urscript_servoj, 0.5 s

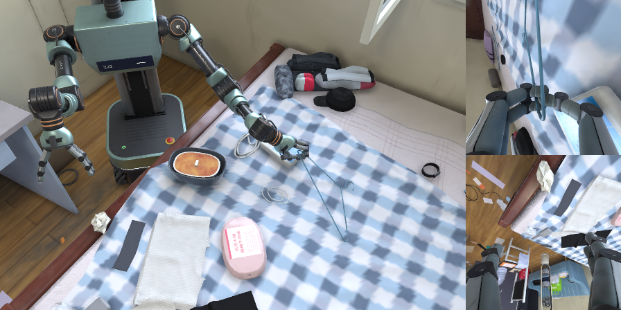R joints 78 -8 61 -6 -109 -86, 737 -168 331, 50 0 -87, 0 100 0, 126, tips 0 -75 146, 12 74 147, -12 74 147. L joints 36 31 66 -20 -79 61, 607 662 60, 20 76 -62, -16 -59 -79, 0, tips 0 2 127, 12 -1 129, -12 -2 129. Torso joints 308. Camera 1536 213 1309, -62 10 -78, 18 98 -1
servoj([1.3583, -0.1368, 1.0573, -0.0968, -1.8957, -1.4984]) # right
rq_move(0) # right
set_thumb([0.000, -0.075, 0.146]) # right
set_index([0.012, 0.074, 0.147]) # right
set_middle([-0.012, 0.074, 0.147]) # right
servoj([0.6256, 0.5426, 1.1560, -0.3457, -1.3735, 1.0616]) # left
rq_move(255) # left
set_thumb([0.000, 0.002, 0.127]) # left
set_index([0.012, -0.001, 0.129]) # left
set_middle([-0.012, -0.002, 0.129]) # left
set_torso([0.308])

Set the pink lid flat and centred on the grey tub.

servoj([0.6857, 0.6327, 0.9929, -0.3256, -1.3465, 1.1293]) # left
set_thumb([0.000, 0.000, 0.125]) # left
set_index([0.012, 0.001, 0.128]) # left
set_middle([-0.012, 0.001, 0.127]) # left
